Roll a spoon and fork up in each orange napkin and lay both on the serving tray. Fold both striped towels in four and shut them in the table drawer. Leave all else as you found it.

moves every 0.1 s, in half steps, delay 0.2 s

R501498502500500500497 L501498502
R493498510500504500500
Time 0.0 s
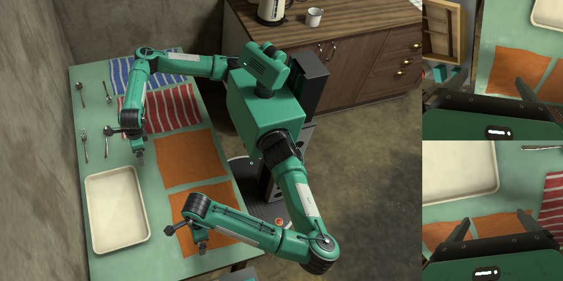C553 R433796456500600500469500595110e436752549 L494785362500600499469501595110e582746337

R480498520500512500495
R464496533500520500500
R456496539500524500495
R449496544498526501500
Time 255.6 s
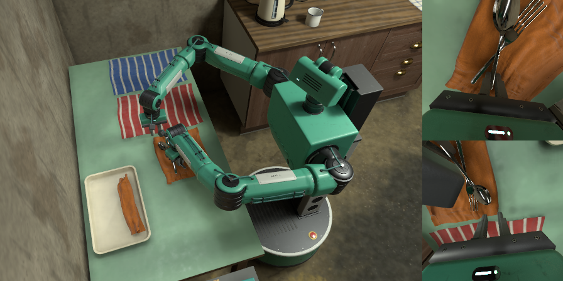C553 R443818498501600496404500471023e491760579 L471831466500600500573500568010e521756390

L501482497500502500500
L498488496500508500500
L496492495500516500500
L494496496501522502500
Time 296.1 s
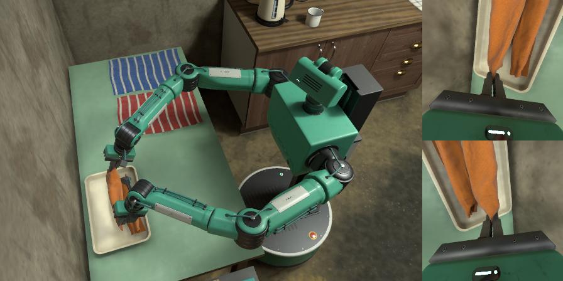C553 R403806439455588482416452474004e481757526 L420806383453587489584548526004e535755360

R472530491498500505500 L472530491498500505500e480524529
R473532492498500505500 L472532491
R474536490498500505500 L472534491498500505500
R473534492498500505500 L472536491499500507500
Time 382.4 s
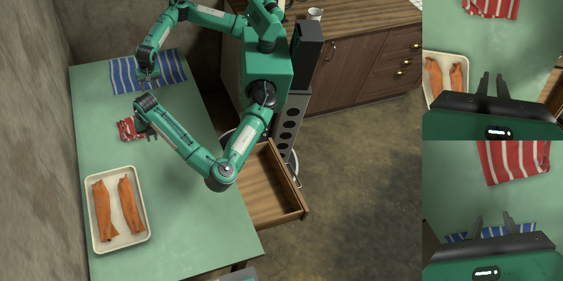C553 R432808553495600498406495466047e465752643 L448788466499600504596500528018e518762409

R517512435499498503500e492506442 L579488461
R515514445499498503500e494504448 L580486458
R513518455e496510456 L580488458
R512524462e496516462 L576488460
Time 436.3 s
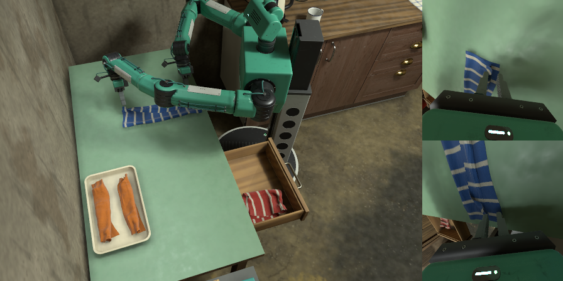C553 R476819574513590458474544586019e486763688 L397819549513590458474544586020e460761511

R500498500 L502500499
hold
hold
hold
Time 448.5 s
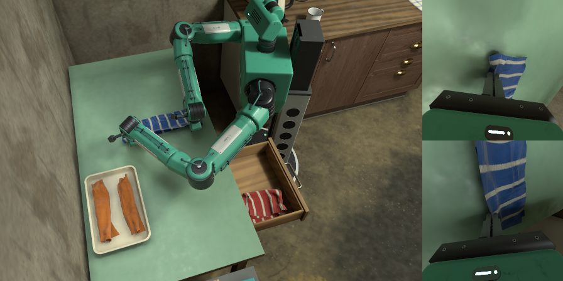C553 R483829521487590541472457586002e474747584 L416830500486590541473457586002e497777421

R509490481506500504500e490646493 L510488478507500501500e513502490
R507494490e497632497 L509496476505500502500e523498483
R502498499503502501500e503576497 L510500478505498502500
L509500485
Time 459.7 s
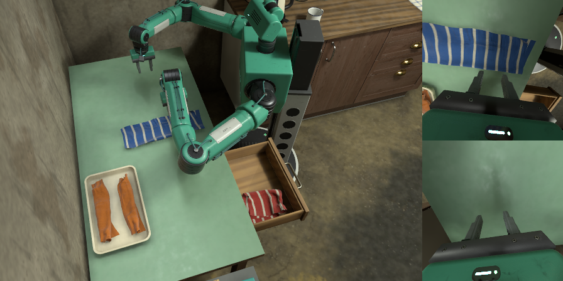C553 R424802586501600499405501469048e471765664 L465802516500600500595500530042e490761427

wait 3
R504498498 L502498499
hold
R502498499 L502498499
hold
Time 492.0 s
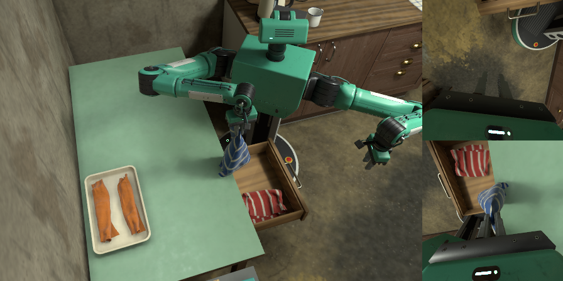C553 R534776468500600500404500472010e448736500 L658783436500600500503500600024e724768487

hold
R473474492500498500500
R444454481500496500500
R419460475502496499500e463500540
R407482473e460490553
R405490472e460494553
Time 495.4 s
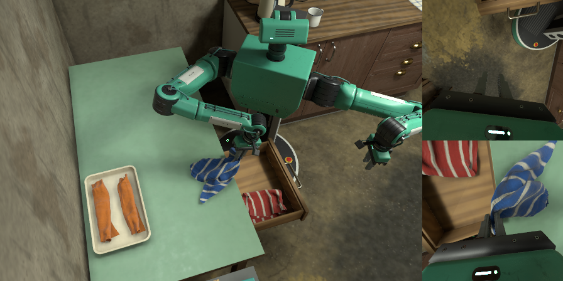C553 R537820468474596492408472471010e462746485 L658783436500600500503500600024e724768487

hold
R500498500
R500498500
R500498500
hold
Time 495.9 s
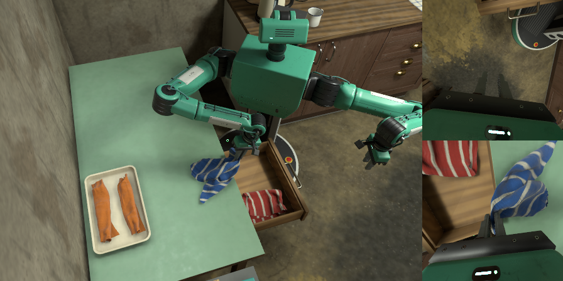C553 R537820468474596492408473470010e462746485 L658783436500600500503500600024e724768487

hold
hold
R486506498 L474498496500508500500
R471514493 L448500490500518500503
R461518491 L425504487500526500500
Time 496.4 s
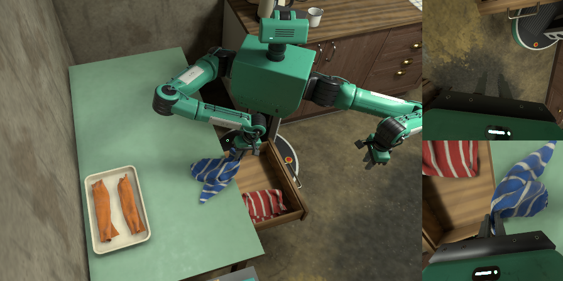C553 R537820468474596492409473470010e461746485 L658783436500600500503500600024e724768485

R464518494 L415506485500530500500
R474516496499500498500 L408506486498532501500
R481514497501500497510 L403508484498532501500
R490508498501500497507 L401508483501532502500
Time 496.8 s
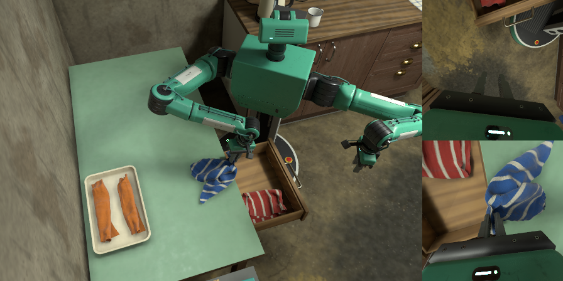C553 R530824466474596492408473471010e456749489 L642784432501600500523500597027e717761472

R496502500499500498514 L399508483501532502500e436464423
L401506483498532501500
R500492504 L401506483498532501500
R504468505502500495500 L401508483501532502500
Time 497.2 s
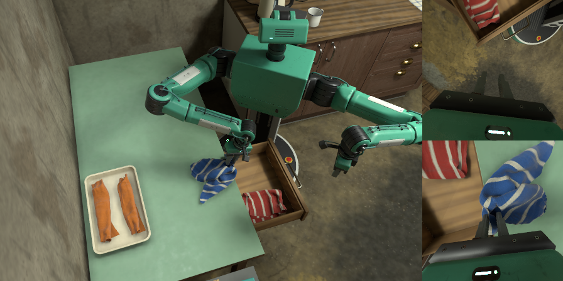C553 R528826465476597492408474470034e454750490 L621787428500600500545499589027e704754456

R509440505504500489500 L401508483501532502503
R497420508504496485500 L399506483498532501500
R480418513505492482500 L399506483498532501500e411484443
R457444517504490485500 L399508483498532501500e412488449
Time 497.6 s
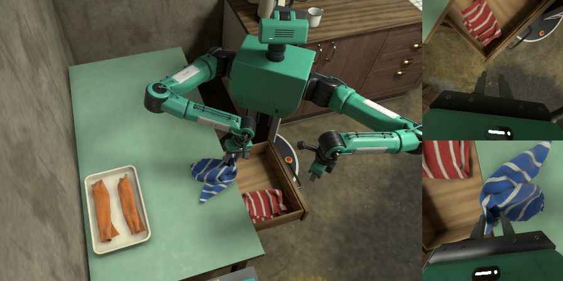C553 R529820465479598494407478470034e453748491 L603788424500600501562499578030e692752445

R442476517506490489500 L399508483499532503500e410492454
R436494517505492491500 L401508483499532503500e405494459
R435496516505492491500 L402508482498532501500
R436496517503490492500 L401508483498532501500
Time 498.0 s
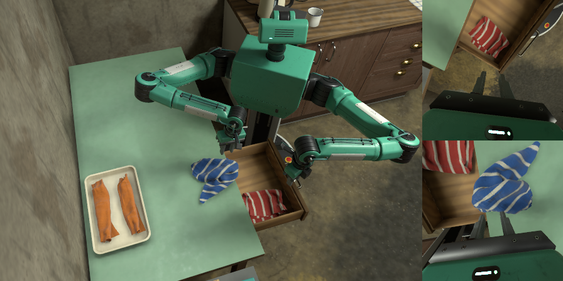C553 R520808468491599496408490463034e438746506 L580790419500600500580500559030e668748432

R436496517503490492500 L401508483500532500500
R437496517505490491500e456514570 L401508483501532502500
R439496516505492491500 L403508484499532503500
R448496510503494497500 L407510486499532503500e406502489
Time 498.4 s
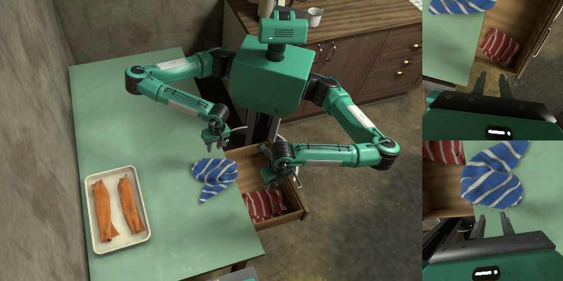C553 R506807471497600498410497456034e427750521 L559792415501600501592499539030e647749426

R457500506502494499500 L409514492498530501500e405502494
R464502503500494500500 L415520500498528501500e411508497
R464504503500496500500 L419526509498528501503e419516501
R464502503500496500500 L425530518499526503500e426520502
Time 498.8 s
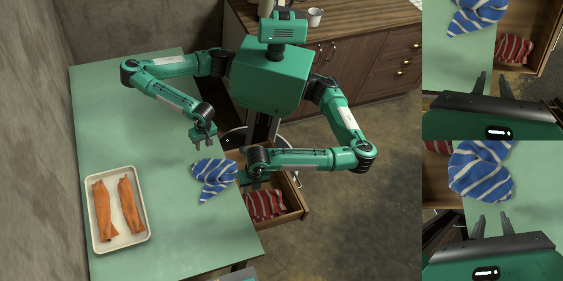C553 R496807473500600500413501452034e422752531 L539795412501600500598499517030e628750424

R468500501501496502500 L427532523499526503500e430520505
R480500500 L430534524499526503500e429520507
R494500501498498501500 L431534526498526501500
L437534526500526500500
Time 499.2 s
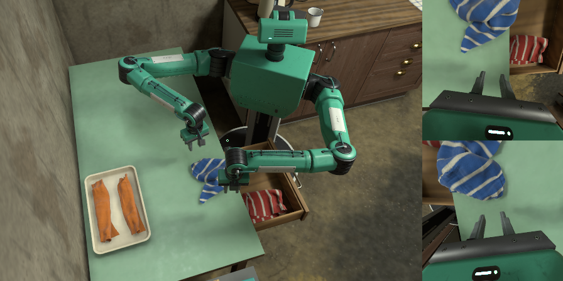C553 R488808473500600501414500449034e420754536 L522802415500600500600500498033e613753425

L441534524501526502500
L451536524499520503500
L462536523499512503500
L474534520500508500500
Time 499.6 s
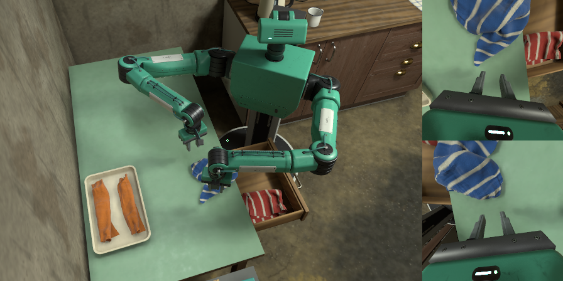C553 R488808473500600500414500448034e420754536 L509810420500600501598500479033e600758427

L481532517500508500500e473516508
L486526513e481510506
L492520508
L498512505
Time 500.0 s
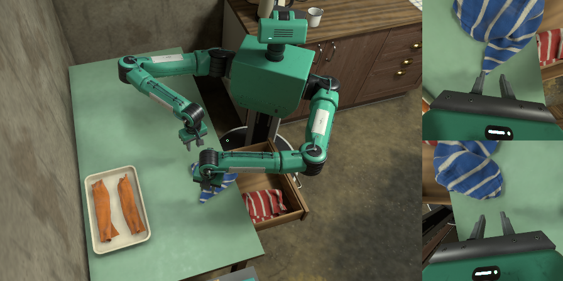C553 R488808473500600500414500448034e420754536 L503817424500600500596500473033e595761429

hold
hold
hold
hold
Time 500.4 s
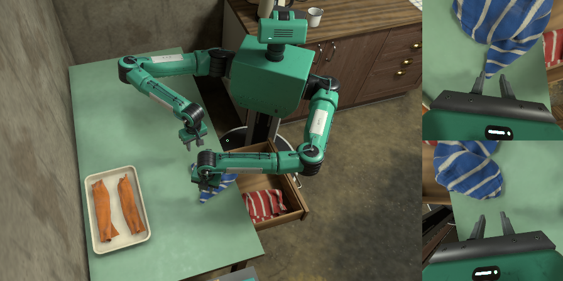C553 R488808473500600500414500448034e420754536 L502819425500600500596500473033e595762429

hold
R504498500 L506498499
L508498499
R504498500
L503498501500502500500
hold
R503498501
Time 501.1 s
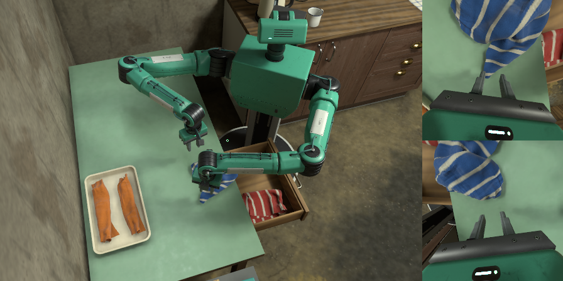C553 R488808473500600500414500448034e420754536 L503819424500600500596500473033e595762429

L500506500499500498500
L493522499498500495500
L488534497497500493500
L487538495497500493500
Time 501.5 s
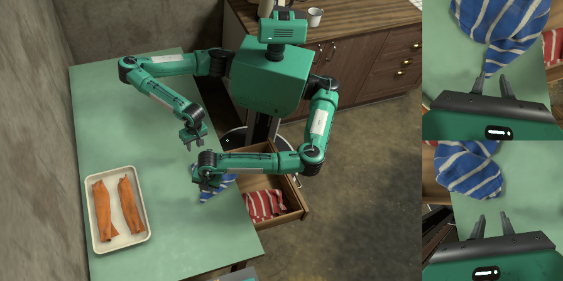C553 R488808473500600500414500448034e420754536 L502821424501600500596499472033e593763429

L492534497497500493500
L497528499
L500522500499500498500
L503522501499500498500
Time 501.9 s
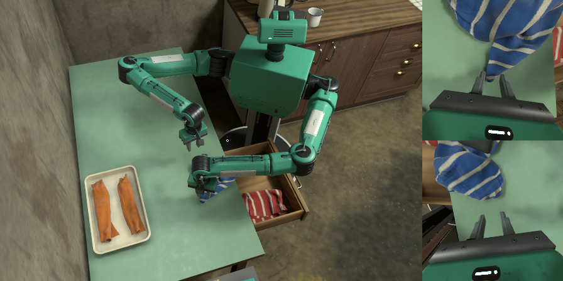C553 R488808472500600500414500448034e420754536 L499828423506600498596493472033e589766431

L503516501499500498497
L504508500499500498500
L504502500499500498496
L506502499
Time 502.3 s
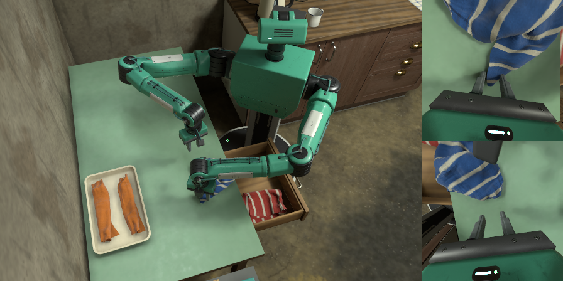C553 R488808473500600500414500448034e420754536 L499832423508600498596492472030e587769432

L506502499499500498494
L508502499498500496500
L509502500500500496495
L511502500500500496500
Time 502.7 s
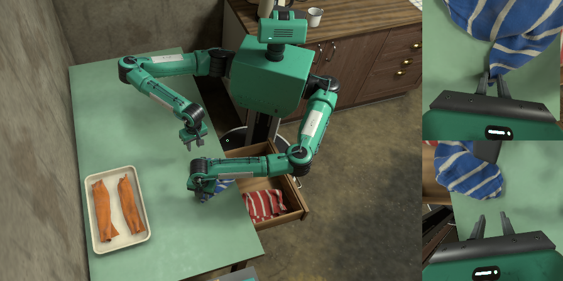C553 R488808473500600500414500448034e420754536 L499832423509600497596491472021e587769432

L511502500498500496494e496496502
L511502500498500496500e496496502
L508502499500498496496e493500503
L506502499
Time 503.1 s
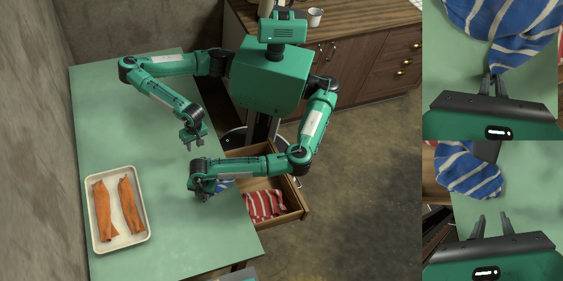C553 R488808472500600500414500448034e420753536 L501832423511599496595488472011e587767432

L506502499498500496497
L509502500
hold
L506502499499500498500
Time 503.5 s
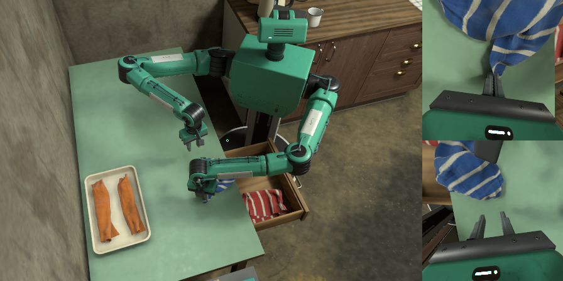C553 R488808473500600500414500448034e420753536 L501832422514599496595486473002e586767432

hold
L504502500
hold
hold
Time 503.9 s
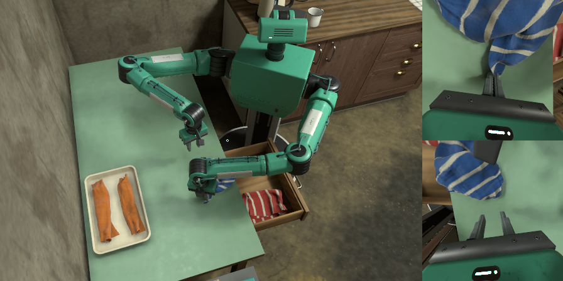C553 R488808473500600500414500448034e420753536 L502832422515599495595484473002e586767433

R504508485502504499500 L506486499502496504500
R505518472503508497500 L511472500503492507500
R506524464503510497500 L515472495506486508500
R505524467501510497500 L517480495508482508500
R505526472501508497500 L523484492510476507500
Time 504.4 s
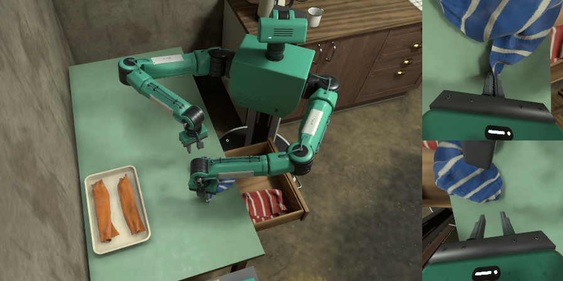C553 R489811468502600501413502452034e421755532 L503829422512599498596488476002e590766431

R503530472501508497500 L526484491510472509500
R505532472501506497500 L528482490512472508500e542502486
R505534472501506497500 L528484490512472508500e540502487
R506534473501506497500 L524486490510474509500e536502488
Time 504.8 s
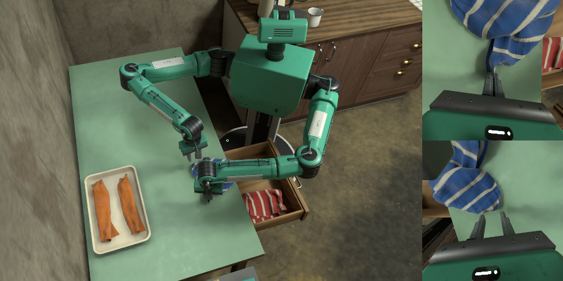C553 R489817462504600502410505457034e423758527 L508826420506600506600495493002e598767428

R506532478501506497500 L519488494510478507500e531508491
R502520486499504498500 L514490496506488504500
hold
hold
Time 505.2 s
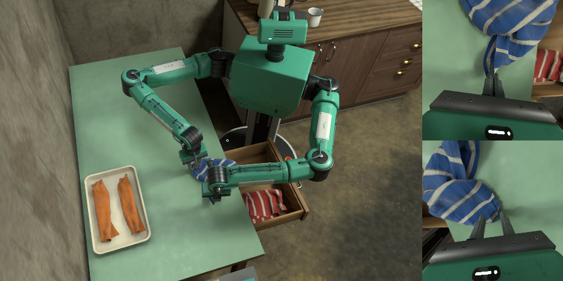C553 R490824457506600503408507461034e424761524 L512824418499599514600500510002e605767426

hold
hold
hold
R499516503501504497500
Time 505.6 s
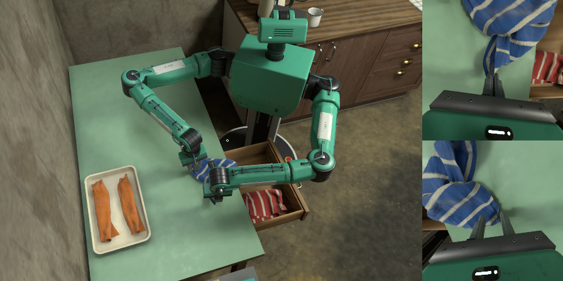C553 R490825456507600503408507461034e424761524 L512824418499599514600500510002e605767426

R495532502501508497500
R496534502
R500522500
R503514501500500500500
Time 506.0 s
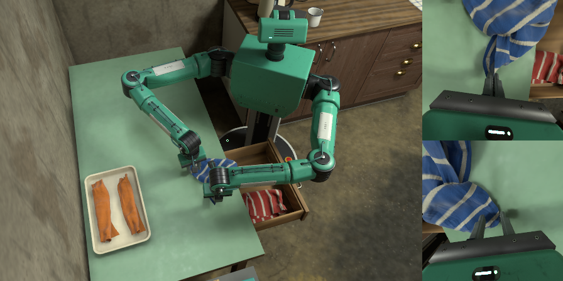C553 R489830456508600503407509465034e424764524 L512824418499599514600500510002e605767426

R503512503500500500497
R503508503
R505504502501500497494
R506504504
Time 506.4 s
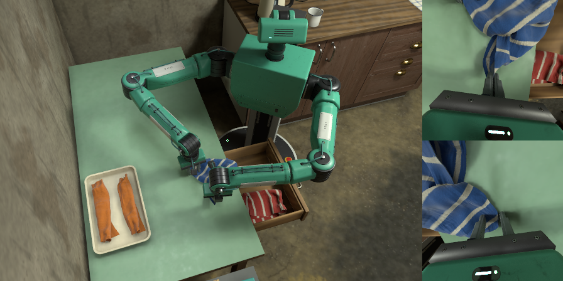C553 R489832456508600503407508465032e424765524 L512824418499599514600500510002e605767425

R509504505503500497493
R511504506
R511504506503498497495
R513504505502498495500
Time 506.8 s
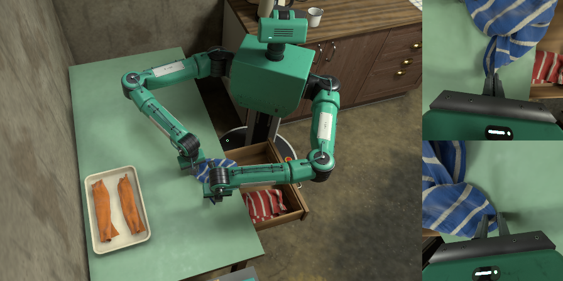C553 R489832456509600503407509465021e424766524 L512824418499599514600500510002e605767426

R511504506502500495493
R513504505502500495500
R513504505502498495497
R513504505502498495500
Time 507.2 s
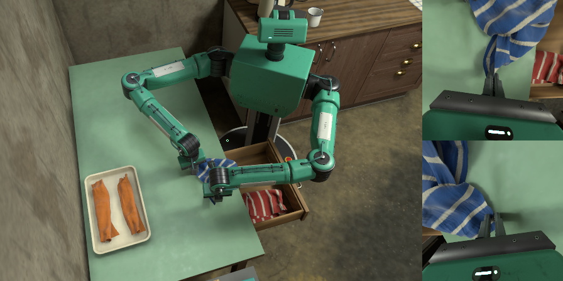C553 R490832457511599504407511465010e424766525 L512824418499599514600500510002e605767426

R511504504503500497497
R509504505503500497500
R509504505
R509504505501500497500
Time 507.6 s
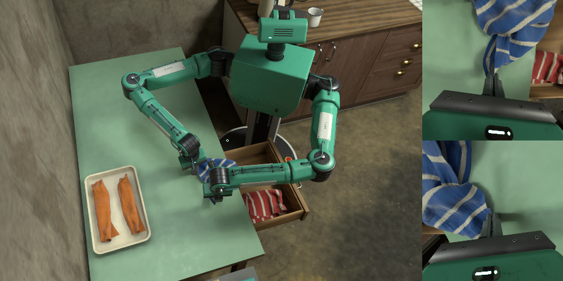C553 R491832457513599505407514465002e424767524 L512824418499599514600500510002e605767426

hold
R506504504503498497500
hold
R506504504
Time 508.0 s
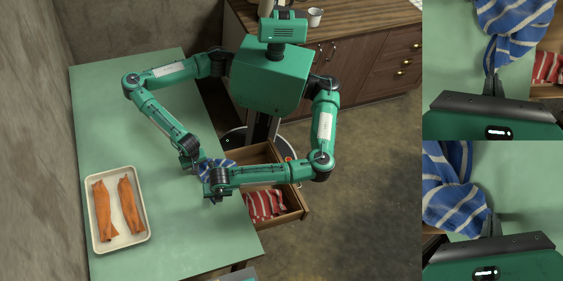C553 R491832457514599505408515465002e424767525 L512824418499599514600500510002e605767426

R506506504500500500500
hold
hold
R506490504501500502500 L498492496498498501500
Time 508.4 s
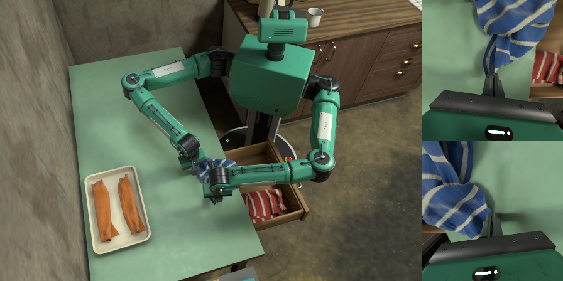C553 R491832457514599505408515465002e424767525 L512824418499599514600500510002e605767426

R506476504500500504500e501482497 L497486493498496501500
R502466504498500505500 L496482491498494501500
R500464504498500505500 L496482491497494499500
R498464505498500505500 L496476486e486484504
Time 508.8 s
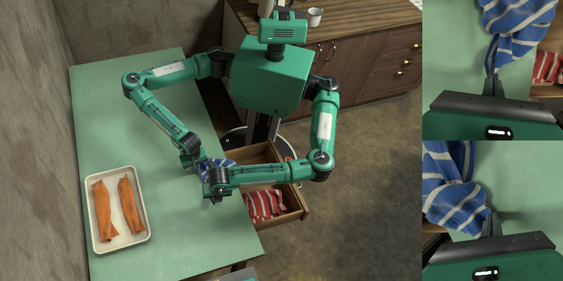C553 R492829458512599504407513465002e424764524 L511822417498599513599500512002e604767426

R497466508 L497476484497496499500e486484504
R495464509497502503500 L498474477498494501500e491482504
R494462511 L499472474498494501500e486486504
R490458513497502503500 L499464472496494500500
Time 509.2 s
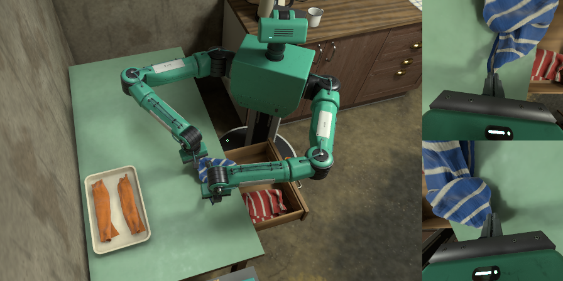C553 R491822459509600503407510465002e423760526 L510817413498599512599500516002e602763426

R490456513497502503500 L498460470496494500500
R490454513497502503500 L497460469497492499500
R489452514497502503500 L496460467497492499500
R489450516495502504500 L498458466496492500500
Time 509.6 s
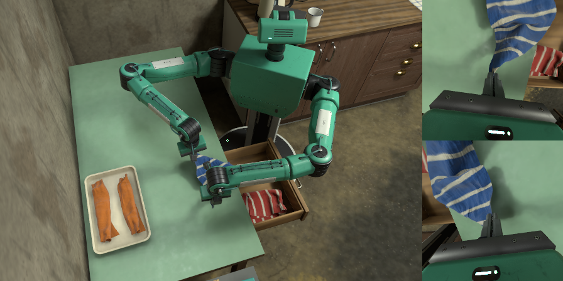C553 R488813462507600500406507466002e422757530 L509810407498600509598500520002e600759427

R489450516495504504500 L499458468496494500500
R491450515 L499460468496494502500
R490454513497502503500 L497462469498492501500
R490458513497502503500 L498464470497492499500
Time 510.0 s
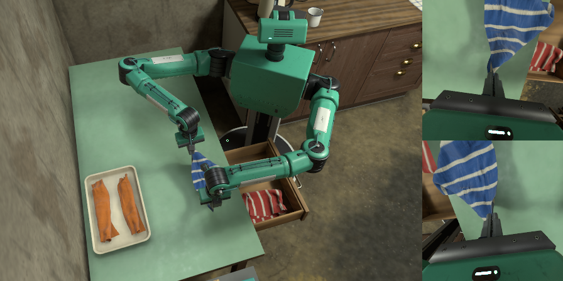C553 R486803465505600498405504468002e421753535 L508801399498600507597500525002e596755429

R492460512497502503500 L498466475497494499500
R494464511499502503500 L500470476496496500500
R495470509499502503500 L500474480498496501500
R498482505499500503500e501486506 L501484488
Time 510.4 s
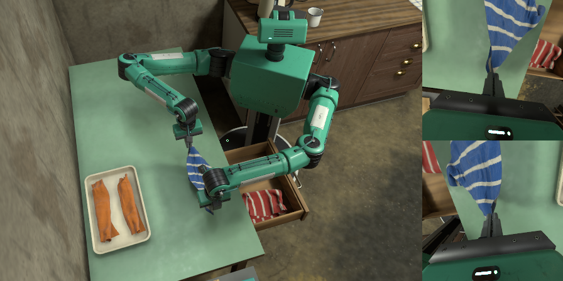C553 R483795467503600495405501469002e420750538 L507794393498600505596500530002e592752432

Re501492502
hold
hold
hold
